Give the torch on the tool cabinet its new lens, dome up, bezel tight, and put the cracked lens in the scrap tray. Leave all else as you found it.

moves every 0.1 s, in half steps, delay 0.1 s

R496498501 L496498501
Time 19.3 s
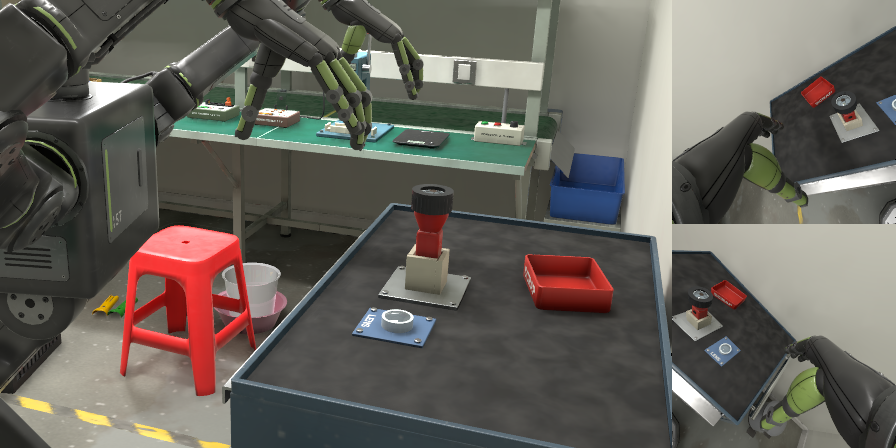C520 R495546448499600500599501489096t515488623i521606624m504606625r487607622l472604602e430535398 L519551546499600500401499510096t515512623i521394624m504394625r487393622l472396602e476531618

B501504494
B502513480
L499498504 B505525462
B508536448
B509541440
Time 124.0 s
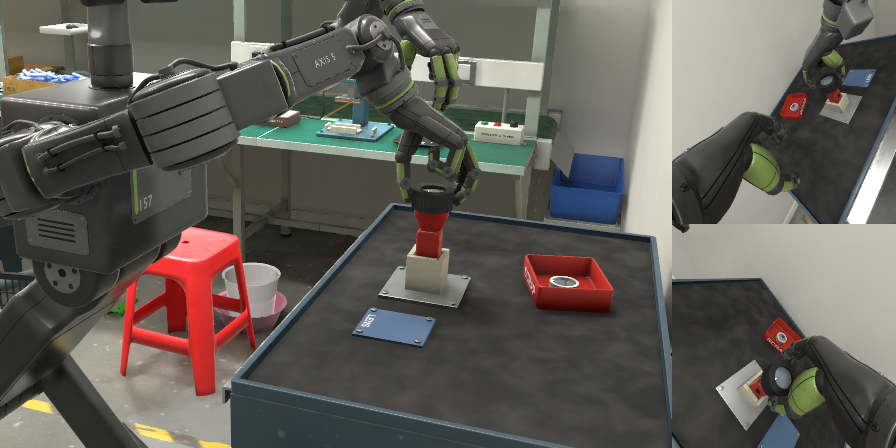C520 R538580508500600499600500495049t515515624i524579625m506579625r491541557l479540552e466541448 L540558563502600497434503575052t515487624i524420625m506420625r490460566l479461559e503551644

R499496498502614499500
R497496499500614500500
R497496499500612500500i499492499r500502499e533496608
R496494498500604500500
R494494499500576500500
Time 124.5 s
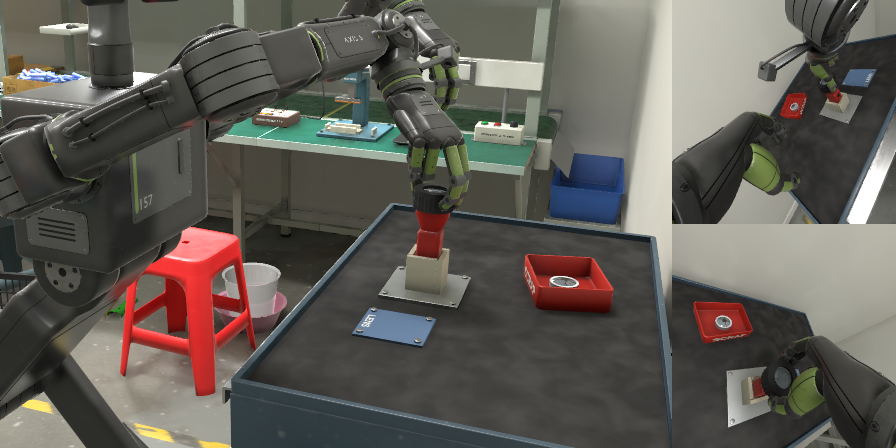C520 R538580508500600500548500412049t515515624i524579625m506579625r490542556l478541551e474535473 L540558563502600497434503575052t515487624i524420625m506420625r490460566l479461559e503550644

R494496499500536500500
hold
hold
hold
hold
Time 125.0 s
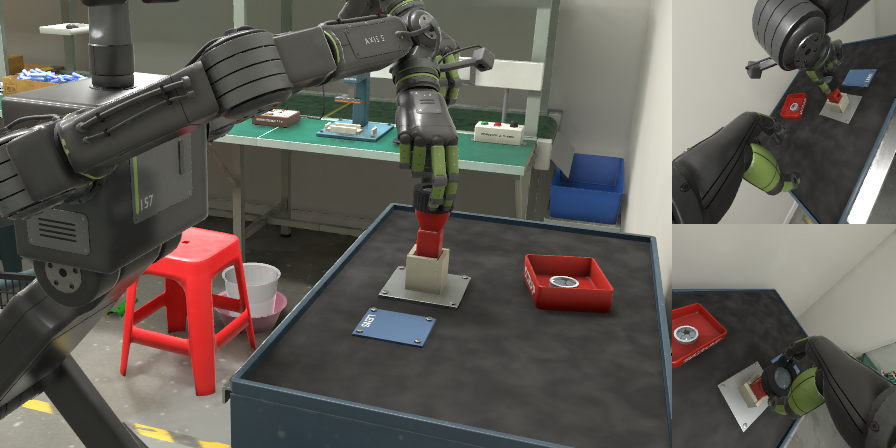C520 R538580508499600500516500401049t515515624i524579625m506579625r490543556l478541551e477536481 L540558563502600497435503575052t515487624i524420625m506420625r490460566l479461559e503550644

hold
R497494499
hold
hold
hold
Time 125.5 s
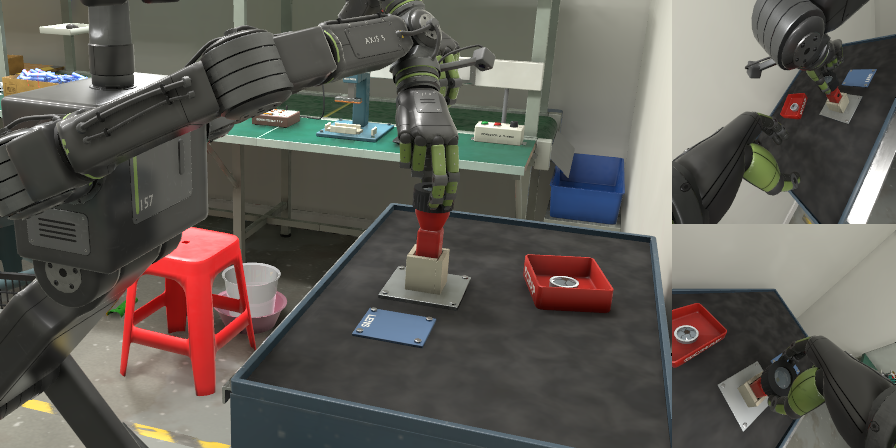C520 R538579508499600500516500401049t515515624i524579625m506579625r490543556l478541551e477536482 L540558563502600497434503575052t515487624i524420625m506420625r490460566l479461559e503550644

Rt501513499i499494500m500494499
R496498501502494499500t500504500i500498500m500498500
R496498501500482500500t500499500i500501500m500501500
R496496498500466500500t500497500i500503500m500503500
R496496498500436500500t500495500i500505500m500505500
R496498498501412502500t500493500i500506500m500506500r500499502l501498503e473488422
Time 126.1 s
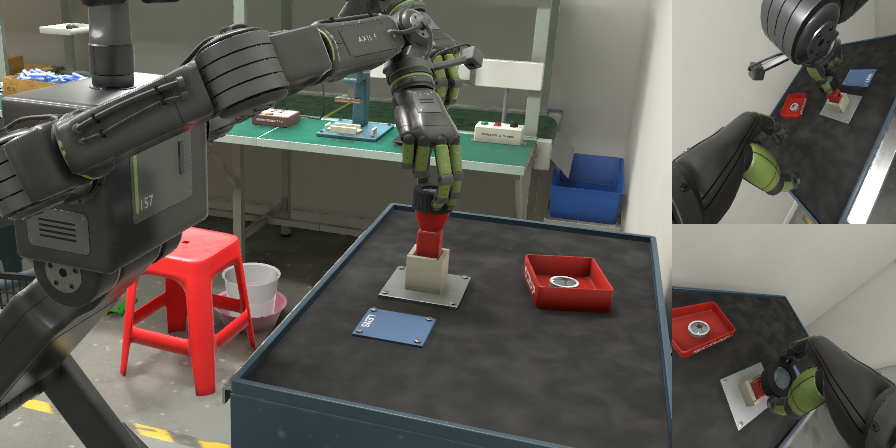C520 R538579508499600500534500406054t515512624i524582626m506581625r490543556l478541551e476536478 L540558563502600497435503575052t515487624i524420625m506420625r490460566l479461559e503550644

R496500498501400502500t500496500i500503500r500498506l500498505
R496498498500398500500r500498504l500499504
R497500499500398500500r500498506l500499506
R497500499498398501500r500499505e474534423
R497500499499398503500
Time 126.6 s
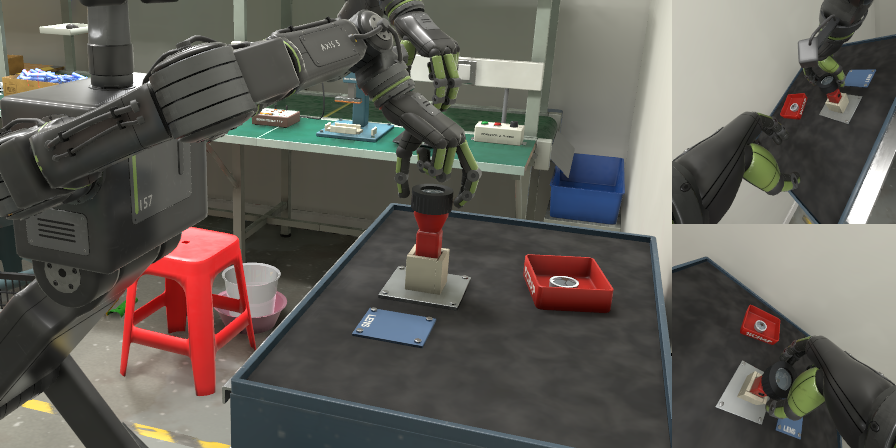C520 R538579508500600499596500471064t515507624i524586626m506586625r490540562l478539557e469537455 L540558563502600497435503575052t515487624i524420625m506420625r490460566l479461559e503550644

R497500499501398502500r500500502
R497500499501398502500r500500501
R499498498500398500500r500500501
R497500499500398500500e517546500
R497500499500396500500
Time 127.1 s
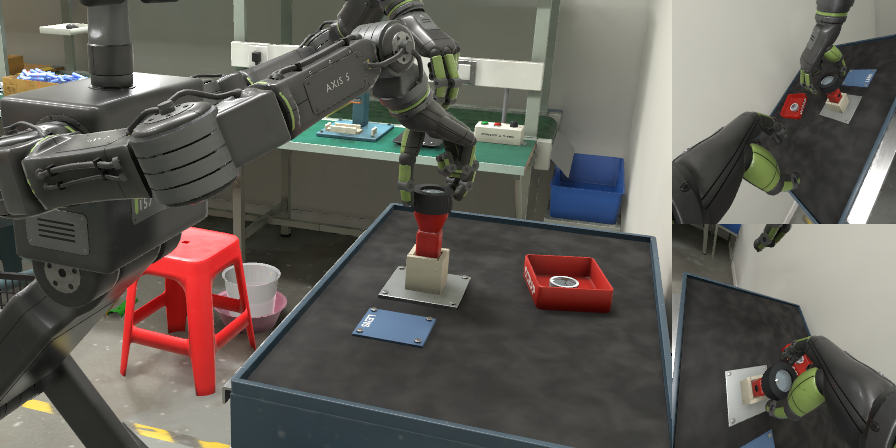C520 R538579508500600499580501560064t515507624i524586626m506586625r490540566l478539559e466550443 L540558563502600497434503575052t515487624i524420625m506420625r490460566l479461559e503550644

R497498499500402500500
R497498499500412500500
R496498501500444500500
hold
R495498496
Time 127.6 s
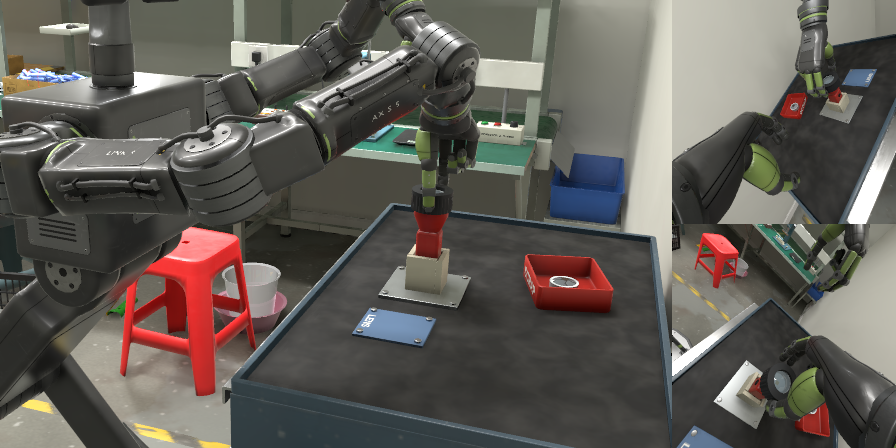C520 R538579509500600500522500597064t515507624i524586626m506586625r490540566l478539559e474558451 L540558563502600497434503575052t515487624i524420625m506420625r490460566l479461559e503550644

hold
R498498497500500500500
hold
Rt500511500i500490500m500489500
Rt500509500i500497500m500496500r500500499
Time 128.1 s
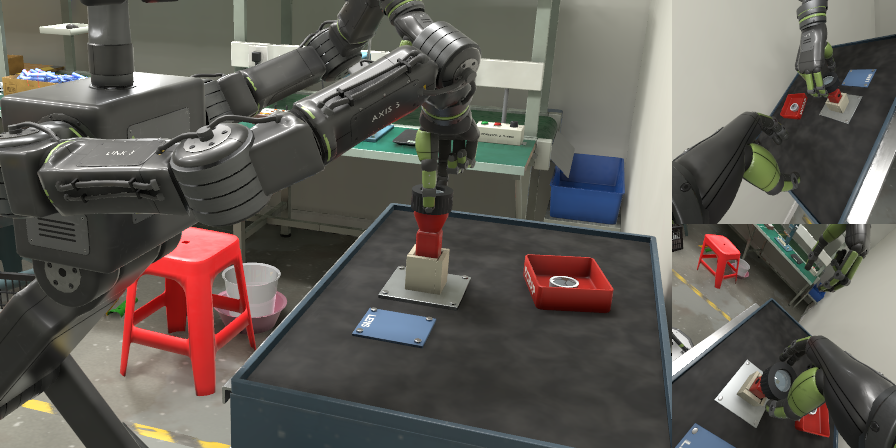C520 R538579508500600500522500598063t515508624i524585626m506586625r490540566l478539559e474558451 L540558563502600497435503576052t515487624i524420625m506420625r490460566l479461559e503550644

R497498499499504498500t500499500i500498500m500497500r500500501
R497498499499506498500t500502499i500497499m500498499
R496498501500512500500t501517498i499489499m500490498r500500498l501501499
R497498499500520500500t502533493i499483497m500484496l501501497
R496498498500542500500t503537491i498482497m500482495r500500497e483488475
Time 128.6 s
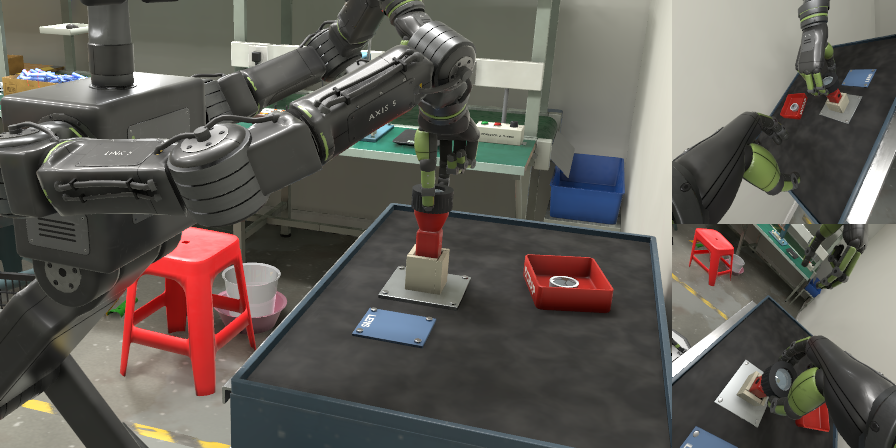C520 R538579508500600500529500596049t515513624i524577625m506578625r490540565l479539559e473558450 L540558563502600497435503575052t515487624i524420625m506420625r490460566l479461559e503550644

R498498497500572500500t503534492i498484497m500484496r500500497l501500497
R496498498502590499500t503533492i498484497m500483496r500500497
R496498498501598497500t503529493i499485497m500485496r500500497l500500498e471456479
R497496499501598497500t503525495i499488498m500487497r500500497l500500498
R497496499502600499500t503521496i499489498m499489497l500500498
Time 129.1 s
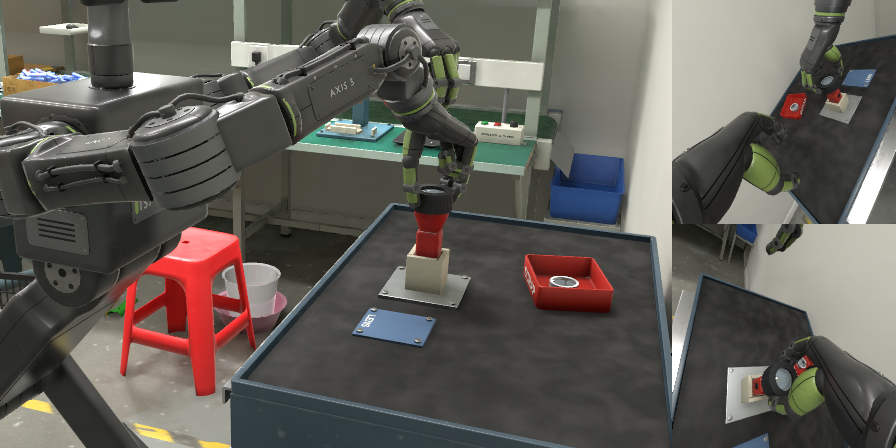C520 R538580508500600499584501554048t514514624i524577625m507578625r490540561l479540555e466551443 L540558563502600497434503575052t515487624i524420625m506420625r490460566l479461559e503550644

R497496499502600499500t503519497i498491499m499490498r500501497l500501498e502442535
R497496499502598499500t503517498i498492499m499491498l500501498
R497494499502590499500t502516498
R497494499502576499500t503515498i499492499m500491498r499501499l500501499
R496494498500560500500t505516498e516476552
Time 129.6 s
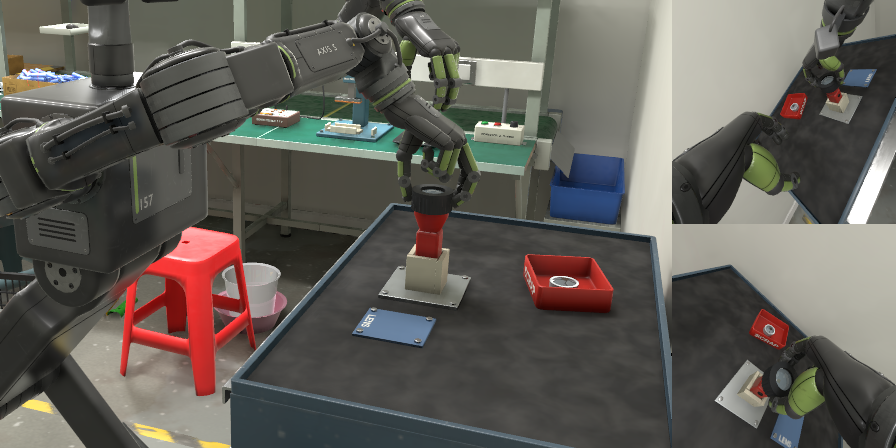C520 R538580508500600500596500471049t512514624i524577625m506578625r490541557l479541552e467538452 L540558563502600497434503575052t515487624i524420625m506420625r490460566l479461559e503550644

R496494498500548500500t507517498i499492499m500490498l500501499
R494494499500536500500r500501499
R495494496500524500500
R496498498500500500500t510516498r500502499
hold
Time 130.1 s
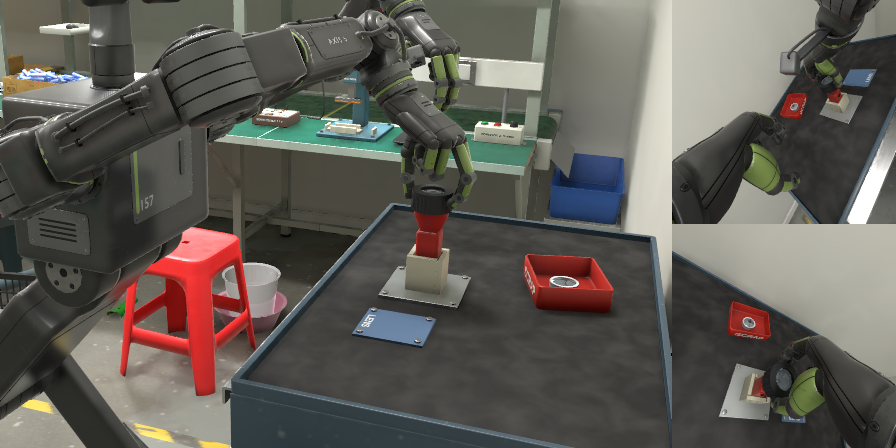C520 R538580508500600500582500443048t510514624i525577625m507579626r490542556l478542551e470534461 L540558563502600497434503575052t515487624i524420625m506420625r490460566l479461559e503550644

Rt512517498m499489497
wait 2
Rt510516498m499490498
Rt505508499i499496499m500495499
Rt500499500i500501500m501500500
Rt500498500i500503500m500502500
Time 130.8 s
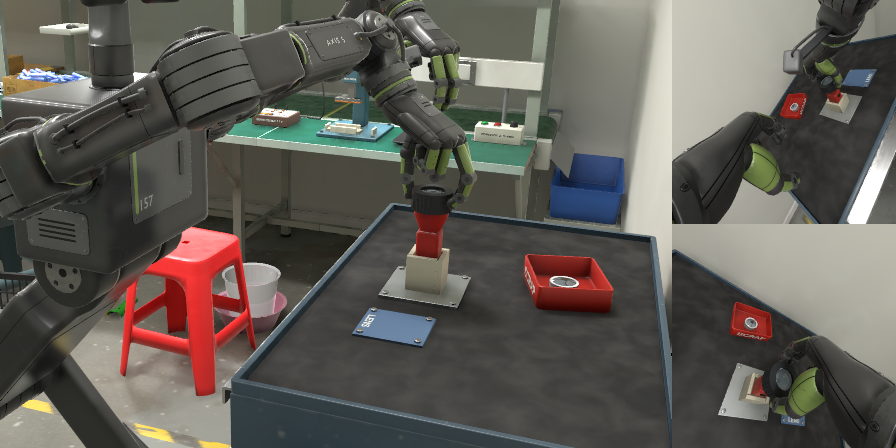C520 R538580508500600500584500446049t512514624i525577625m507579626r490543556l478542551e470535460 L540558563502600497435503575052t515487624i524420625m506420625r490460566l479461559e503550644

Rt500496500i500504500m500504500
Rt501489500i499513500m499511500r500498502l500499502
R497496499t502486500i499516500m500515500r500499504l500499503
R497488499t502490500i499512500m500511500r500498507l501498506
R497478499t502496500m500504500l500499504
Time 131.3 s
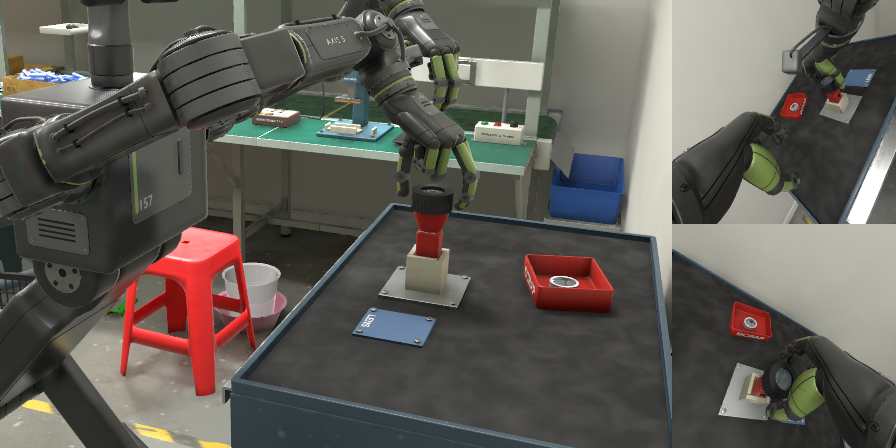C520 R538579508500600500584500445077t513501624i525593626m507593626r490542559l478541553e470535460 L540558563502600497434503575052t515487624i524420625m506420625r490460566l479461559e503550644

R496462498i499500500r500500504
R494448495502498499500r500500502l500500502
R485442486500492500500r500500502
R476444473500486500500
R465454456500476500500r500500501l501500501e460488445
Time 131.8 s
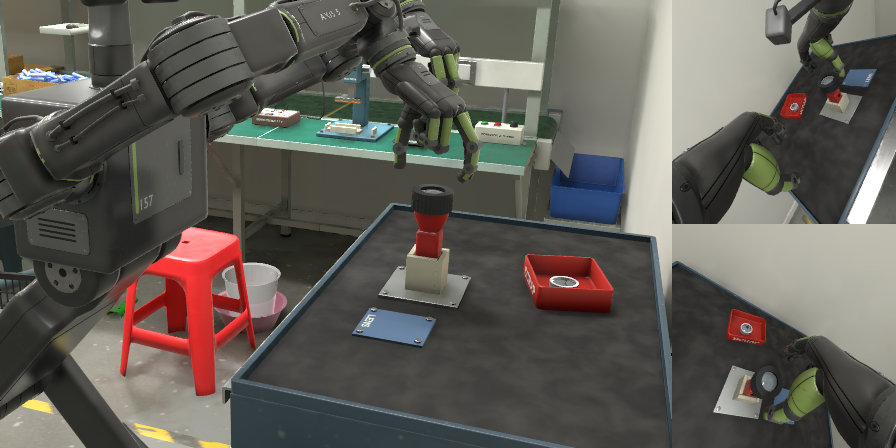C520 R537568506500600500586500449080t515499624i524594626m507594626r490541564l478540558e467531460 L540558563502600497434503575052t515487624i524420625m506420625r490460566l479461559e503550644

R455470441500468500500r500499501e449500426
R451482434500464500500l500500501e446514418
R452488436500464500500e446522421
R458490446500468500500l500499501
R465492456500474500500
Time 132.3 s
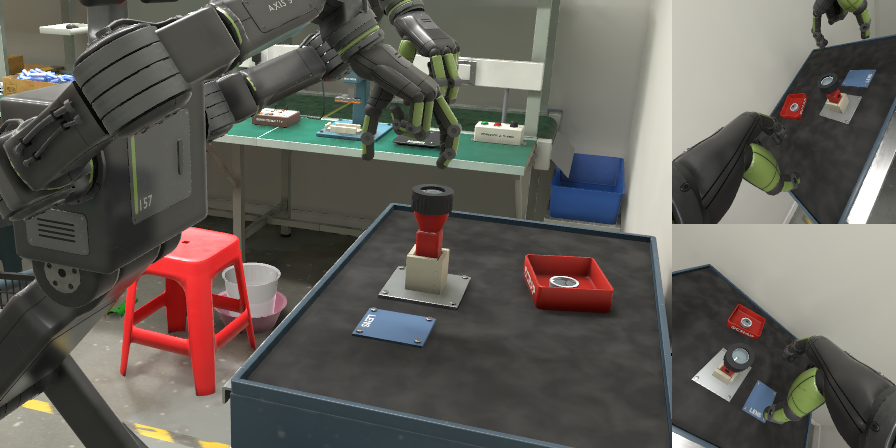C520 R525562491500600500597500476080t515499624i524594626m507594626r490540566l478540559e454532441 L540558563502600497435503576052t515487624i524420625m506420625r490460566l479461559e503550644

R475494471501482502500
R482496481501490502500
hold
R496498498500498500500
hold
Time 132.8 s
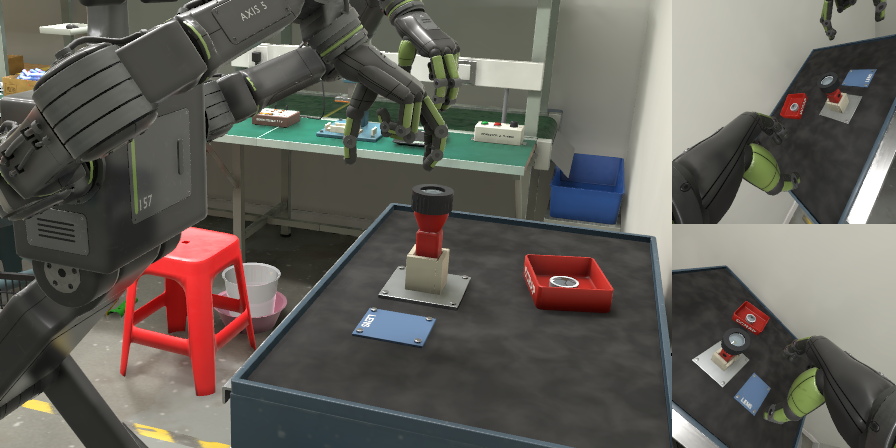C520 R521561485500600500599500488080t515499624i524594626m507594626r490540566l478539560e448536433 L540558563502600497434503575052t515487624i524420625m506420625r490460566l479461559e503551644

hold
hold
hold
R496498498
hold
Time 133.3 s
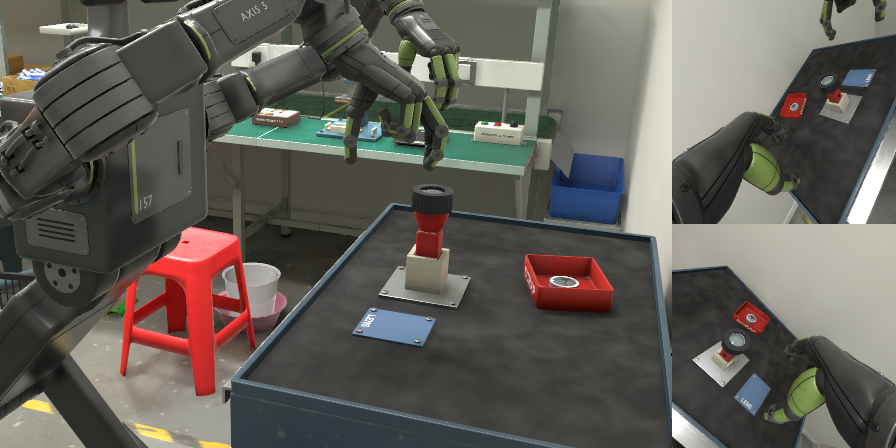C520 R521561485500600500599500488080t515499624i524594626m507594626r490540566l478539560e448536433 L540558563502600497434503575052t515487624i524420625m506420625r490460566l479461559e503550644

hold
hold
hold
hold
hold
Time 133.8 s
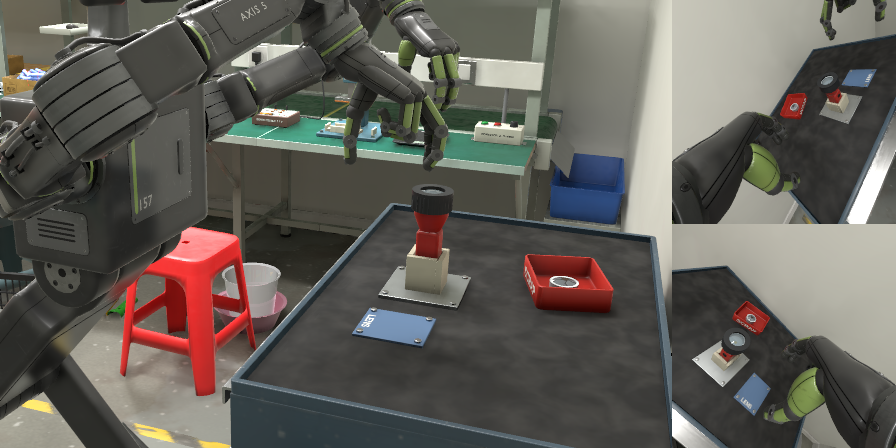C520 R521561485500600500599500488080t515499624i524594626m507594626r490540566l478539560e447536433 L540558563502600497435503575052t515487624i524420625m506420625r490460566l479461559e503550644

done
